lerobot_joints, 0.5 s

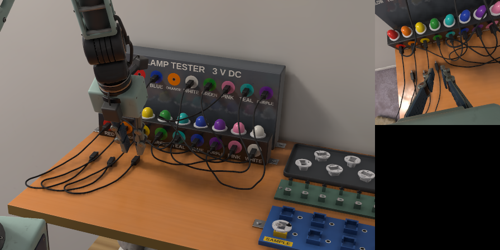R joints 15 41 3 110 -25 4 23, 599 -121 59, 42 -9 -90, -19 -98 0, 22. Torso joints 377. Camera -472 -319 610, 90 7 -42, 9 -100 2
{"j1.pos": 14.7, "j2.pos": 41.0, "j3.pos": 3.3, "j4.pos": 110.1, "j5.pos": -25.0, "j6.pos": 4.0, "j7.pos": 23.0, "grip.pos": 16, "t1.pos": 377.3}

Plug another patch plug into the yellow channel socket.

{"j1.pos": 14.3, "j2.pos": 47.1, "j3.pos": 2.9, "j4.pos": 105.6, "j5.pos": -25.2, "j6.pos": 2.8, "j7.pos": 22.4, "grip.pos": 16, "t1.pos": 377.3}
